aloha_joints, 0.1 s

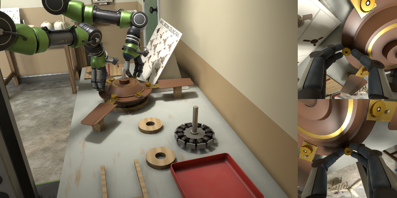R joints -42 -10 92 17 -49 151, 333 35 86, -3 -6 -100, -44 -89 7, 11, tips 0 -15 144, 12 13 146, -12 14 146. L joints -10 13 66 28 -102 52, 485 107 89, 4 4 -100, -74 -67 -6, 19, tips 0 18 145, 12 -18 146, -12 -18 146. Torso joints 833. Base. Camera 312 -995 526, 19 87 -45, 97 -23 -4
[-0.170, 0.231, 1.152, 0.497, -1.785, 0.906, 0.15, 0.000, 0.018, 0.145, 0.012, -0.018, 0.146, -0.012, -0.018, 0.146, -0.739, -0.173, 1.605, 0.289, -0.858, 2.643, 0.09, 0.000, -0.015, 0.144, 0.012, 0.013, 0.146, -0.012, 0.014, 0.146, 0.833, 0.000, 0.000, 0.000]

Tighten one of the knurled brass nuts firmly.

[-0.140, 0.135, 1.294, 0.637, -1.510, 1.413, 0.15, 0.000, 0.018, 0.144, 0.012, -0.019, 0.146, -0.012, -0.018, 0.146, -0.773, -0.188, 1.617, 0.141, -0.797, 2.901, 0.08, 0.000, -0.016, 0.144, 0.012, 0.014, 0.146, -0.012, 0.015, 0.146, 0.833, 0.000, 0.000, 0.000]
